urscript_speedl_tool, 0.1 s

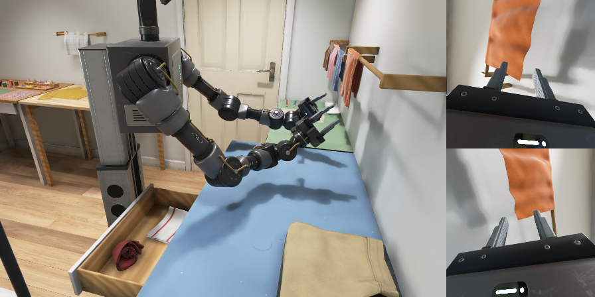R 401 334 1007, 76 -64 10, -65 -74 18, 51. L 457 336 1215, 58 -63 -52, 64 74 -18, 51. Base. Camera 1410, 0 42 91, 100 0 0

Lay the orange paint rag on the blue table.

speedl(in_tool([0.002, 0.008, 0.080, 0.02, 0.04, 0.03]), a=5) # right
rq_move(138) # right
speedl(in_tool([-0.049, -0.017, 0.051, 0.00, 0.00, 0.00]), a=5) # left
rq_move(137) # left
set_base([0.000, 0.000, 0.00])
